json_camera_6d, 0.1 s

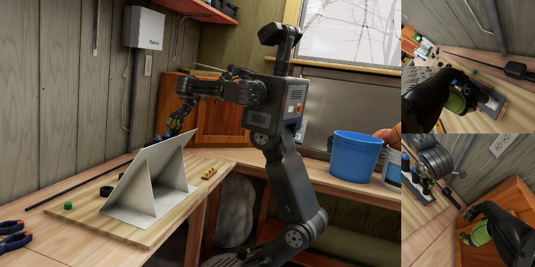R 61 -192 1878, -12 96 24, -99 -14 5, 35, tips 15 22 124, 24 72 126, 6 72 126, -10 40 66, -22 39 60. L -140 -15 1714, -13 96 25, 77 -6 63, 46, tips 16 -16 124, 24 -77 125, 6 -77 125, -10 -40 64, -21 -40 58. Base. Camera 584, 12 -96 -24
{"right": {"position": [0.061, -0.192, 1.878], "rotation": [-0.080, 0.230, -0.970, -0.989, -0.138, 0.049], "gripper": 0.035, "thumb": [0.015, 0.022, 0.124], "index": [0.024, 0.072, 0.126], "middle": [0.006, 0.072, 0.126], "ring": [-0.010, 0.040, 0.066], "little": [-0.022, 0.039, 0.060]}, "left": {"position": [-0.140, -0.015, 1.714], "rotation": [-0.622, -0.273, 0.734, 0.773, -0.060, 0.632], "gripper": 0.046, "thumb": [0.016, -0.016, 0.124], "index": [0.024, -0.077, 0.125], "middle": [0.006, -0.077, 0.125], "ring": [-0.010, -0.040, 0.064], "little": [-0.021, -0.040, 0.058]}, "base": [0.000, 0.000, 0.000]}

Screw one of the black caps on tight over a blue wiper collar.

{"right": {"position": [0.061, -0.191, 1.878], "rotation": [-0.081, 0.230, -0.970, -0.989, -0.137, 0.050], "gripper": 0.034, "thumb": [0.015, 0.022, 0.124], "index": [0.024, 0.072, 0.126], "middle": [0.006, 0.072, 0.126], "ring": [-0.010, 0.040, 0.066], "little": [-0.021, 0.039, 0.059]}, "left": {"position": [-0.140, -0.016, 1.714], "rotation": [-0.212, -0.271, 0.939, 0.969, 0.066, 0.237], "gripper": 0.031, "thumb": [0.016, -0.031, 0.122], "index": [0.023, -0.069, 0.124], "middle": [0.006, -0.070, 0.124], "ring": [-0.010, -0.040, 0.061], "little": [-0.020, -0.040, 0.056]}, "base": [0.000, 0.000, 0.000]}
